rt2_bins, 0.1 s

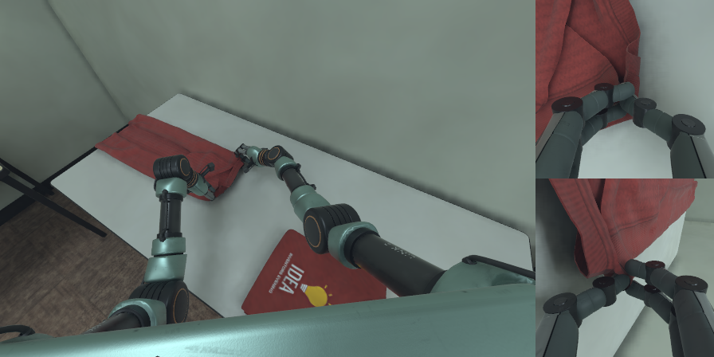R 721 46 50, 60 60 -53, 30 45 84, 0, tips 0 -4 141, 12 8 145, -12 7 144. L 554 162 49, 26 -20 -95, -81 -58 -10, 0, tips 0 4 142, 12 1 142, -12 -5 143. Base. Head -6 54. Camera 127 -7 710, 58 -6 -81, -10 -100 0

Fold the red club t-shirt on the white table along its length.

0 128 128 128 128 128 128 255 128 128 128 128 128 128 128 128 128 127 127 125 128 128 128 255 128 128 128 128 128 128 128 128 128 128 128 128 128 128
